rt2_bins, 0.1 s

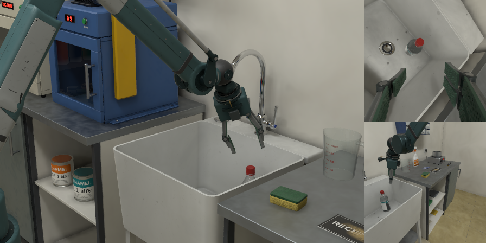R 756 618 390, 32 28 -91, 94 1 33, 90. Camera 654 -1242 1128, -6 94 -34, 100 6 0

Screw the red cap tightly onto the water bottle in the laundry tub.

0 128 127 128 128 128 128 115
